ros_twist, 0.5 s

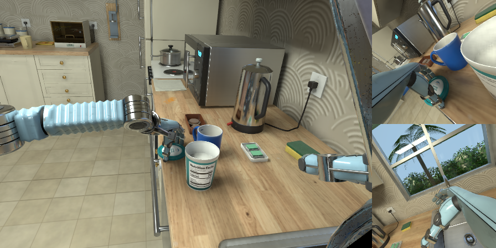R 470 -281 328, 72 52 -45, 58 -81 -1, 108, tips 16 23 126, 25 155 127, 7 155 127, -11 156 122, -28 156 103. L 750 172 17, -3 -1 -100, -98 -21 3, 91, tips 19 -50 131, 25 -158 126, 6 -158 126, -11 -156 122, -28 -156 103. Camera 240 -226 438, 74 50 -45, 58 -81 5

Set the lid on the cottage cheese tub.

right_twist: {linear: {x: 0.000, y: 0.000, z: 0.000}, angular: {x: 0.00, y: 0.00, z: 0.00}}
right_gripper: {position: 0.108}
right_thumb: {thumb_x: 0.000, thumb_y: 0.000, thumb_z: 0.000}
right_index: {index_x: 0.000, index_y: 0.000, index_z: 0.000}
right_middle: {middle_x: 0.000, middle_y: 0.000, middle_z: 0.000}
right_ring: {ring_x: 0.000, ring_y: 0.000, ring_z: 0.000}
right_little: {little_x: 0.000, little_y: 0.000, little_z: 0.000}
left_twist: {linear: {x: -0.007, y: -0.001, z: 0.092}, angular: {x: -0.10, y: -0.16, z: 0.00}}
left_gripper: {position: 0.076}
left_thumb: {thumb_x: 0.000, thumb_y: 0.000, thumb_z: 0.000}
left_index: {index_x: 0.000, index_y: 0.003, index_z: 0.002}
left_middle: {middle_x: 0.000, middle_y: 0.003, middle_z: 0.000}
left_ring: {ring_x: 0.000, ring_y: 0.000, ring_z: 0.000}
left_little: {little_x: 0.000, little_y: 0.000, little_z: 0.000}
